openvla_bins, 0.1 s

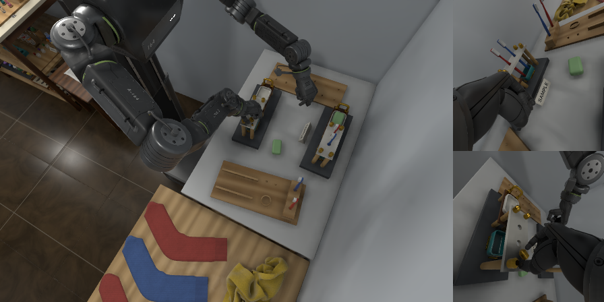R 96 -121 956, 20 54 82, 80 -57 18, 13, tips 13 21 104, 13 57 105, 5 36 62, -8 34 56, -18 33 51. L 291 -185 990, 8 40 91, -46 -80 39, 0, tips 17 -37 68, 15 -40 104, 5 -37 62, -9 -34 56, -19 -32 50. Base. Camera 978, -8 -39 -92

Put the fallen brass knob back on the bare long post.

128 128 128 128 128 128 23 128 130 128 128 126 128 128 128 128 128 128 128 128 128 128 128 128 128 128 128 128 0 128 128 128 128 128 128 128 128 128 128 128 128 128 128 128 128 128 128
